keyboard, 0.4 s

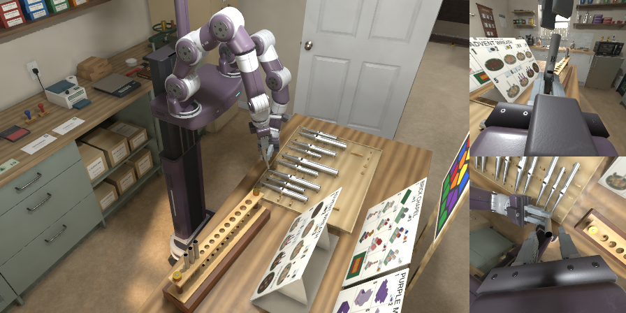R 112 824 1102, 14 95 28, 17 26 -95, 41. L 127 934 1139, -23 -9 -97, -97 14 22, 17. Base. Camera 1147, 0 63 77, 100 0 0

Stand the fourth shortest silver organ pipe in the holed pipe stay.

R> a4 f20 w5 l1 L> x6
